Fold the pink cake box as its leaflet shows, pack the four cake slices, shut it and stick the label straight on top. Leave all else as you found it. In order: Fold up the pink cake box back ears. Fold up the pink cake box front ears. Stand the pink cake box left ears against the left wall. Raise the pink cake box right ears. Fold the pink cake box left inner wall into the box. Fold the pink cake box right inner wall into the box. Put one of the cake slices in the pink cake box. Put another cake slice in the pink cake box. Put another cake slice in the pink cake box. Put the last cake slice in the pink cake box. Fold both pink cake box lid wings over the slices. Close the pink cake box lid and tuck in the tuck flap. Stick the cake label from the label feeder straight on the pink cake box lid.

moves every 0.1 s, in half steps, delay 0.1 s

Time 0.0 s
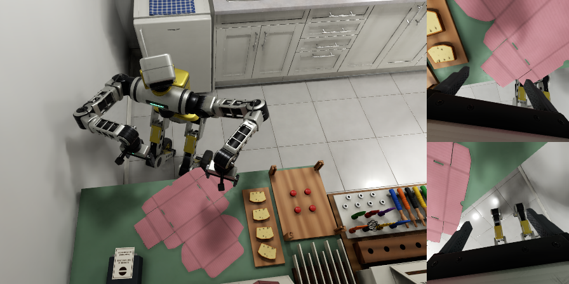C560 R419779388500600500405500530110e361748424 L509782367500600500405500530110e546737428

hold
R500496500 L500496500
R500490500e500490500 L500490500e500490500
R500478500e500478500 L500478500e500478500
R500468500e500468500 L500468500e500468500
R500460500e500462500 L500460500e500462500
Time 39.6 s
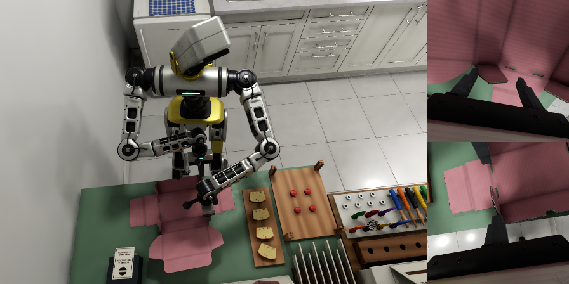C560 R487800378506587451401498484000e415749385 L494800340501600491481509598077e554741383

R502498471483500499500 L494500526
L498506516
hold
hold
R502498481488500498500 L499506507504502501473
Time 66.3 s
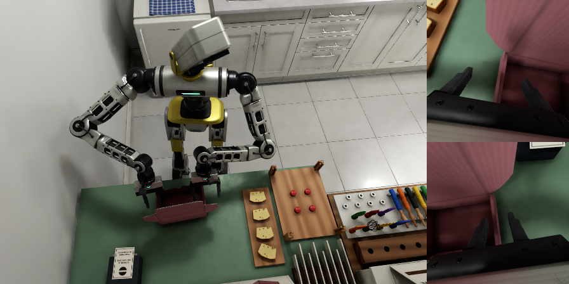C560 R435791342512586451405495469040e366737405 L496794352508584447401500484099e558767400

R473482504512468514500 L568478511514512501500e570470518
R473486504510468516500 L571488508512514502500e576472527
R473484504510470516500 L572494503510514500500
R472484503512470514500 L571492498510514500500
R471486505512470514500 L570496486510514500500
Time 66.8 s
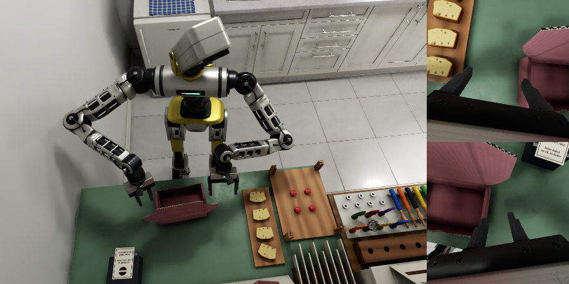C560 R427786343512593464420487442040e363730406 L515789354501590456400500497099e578758407

R471484505510468516500 L565500473507514501500
R472484503510468516500 L556502458504512498500
R472484503510470516500 L548506446503512500500
R472486503510470513500 L541508438502510501500
R473486502510468510500 L540508437500510500500
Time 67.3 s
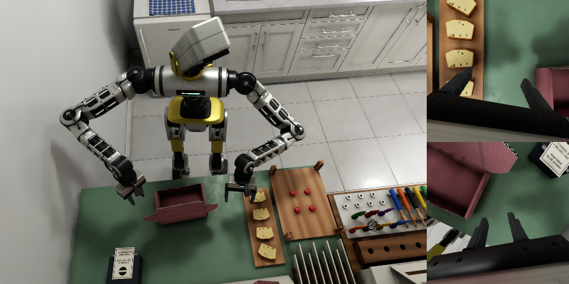C560 R419782344507597476443484419040e362726407 L531790342496592460400500509099e586752411

R478486498509466505500 L538508436500510500500
R485486496507466498500 L538508436500510500500
R491488493506466492500 L537508437498510499500
R493488492505466491500e498494503 L539506439498510499500
R493490492506466489500e499494502 L539508439500510500500
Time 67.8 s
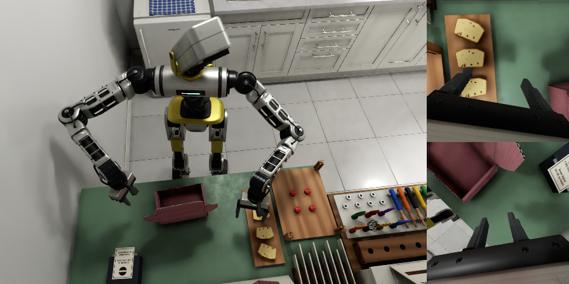C560 R416778343515598485469490405040e362725407 L540792326493592461402500519099e584751408

R493488492506466489500 L538508436500510500500
R493488492506466489500 L537508437500510500500
R492488494504468488500 L539508439501510498500
R494488495504468488500 L540508437501510498500
R494488495506466489500 L538508436500510500500
